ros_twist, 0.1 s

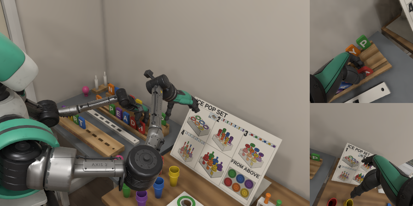R 622 -52 309, 13 11 -99, 99 -4 12, 96, tips 15 -12 123, 21 106 124, 4 106 125, -13 107 122, -28 104 102. L 614 233 71, -1 -1 -100, -97 -23 1, 7, tips 15 -36 124, 24 -58 125, 7 -58 125, -10 -40 62, -21 -40 56. Base. Camera -9 -835 993, 46 70 -54, 84 -53 2

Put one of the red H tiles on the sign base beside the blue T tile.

right_twist: {linear: {x: 0.000, y: 0.000, z: 0.000}, angular: {x: 0.00, y: 0.00, z: 0.00}}
right_gripper: {position: 0.096}
right_thumb: {thumb_x: 0.000, thumb_y: 0.000, thumb_z: 0.000}
right_index: {index_x: 0.000, index_y: 0.000, index_z: 0.000}
right_middle: {middle_x: 0.000, middle_y: 0.000, middle_z: 0.000}
right_ring: {ring_x: 0.000, ring_y: 0.000, ring_z: 0.000}
right_little: {little_x: 0.000, little_y: 0.000, little_z: 0.000}
left_twist: {linear: {x: 0.000, y: -0.001, z: 0.129}, angular: {x: 0.00, y: 0.00, z: 0.00}}
left_gripper: {position: 0.000}
left_thumb: {thumb_x: 0.000, thumb_y: 0.000, thumb_z: 0.000}
left_index: {index_x: 0.000, index_y: 0.000, index_z: 0.000}
left_middle: {middle_x: 0.000, middle_y: 0.000, middle_z: 0.000}
left_ring: {ring_x: 0.001, ring_y: -0.001, ring_z: -0.016}
left_little: {little_x: 0.000, little_y: 0.000, little_z: 0.000}
cmd_vel: {linear: {x: 0.000, y: 0.000}, angular: {z: 0.00}}
